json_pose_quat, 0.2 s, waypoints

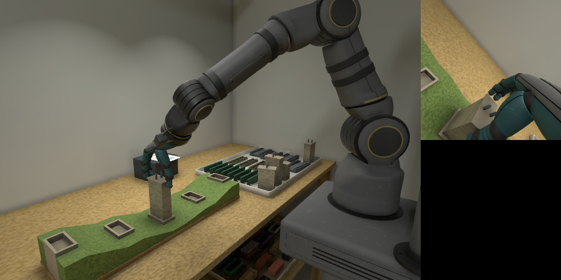R 429 298 962, 5 -2 -100, 100 1 5, 67, tips 12 0 104, 17 79 106, 3 79 106. Base. Camera -35 639 1181, 64 -73 -23, -75 -66 -1
{"arm": {"position": [0.429, 0.298, 0.962], "rotation": [0.026, 0.702, 0.711, 0.009], "gripper": 0.067, "thumb": [0.012, 0.000, 0.104], "index": [0.017, 0.079, 0.106], "middle": [0.003, 0.079, 0.106]}, "base": [0.000, 0.000, 0.000]}

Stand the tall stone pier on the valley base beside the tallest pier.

{"arm": {"position": [0.428, 0.290, 0.993], "rotation": [0.025, 0.702, 0.711, 0.009], "middle": [0.003, 0.080, 0.106]}}
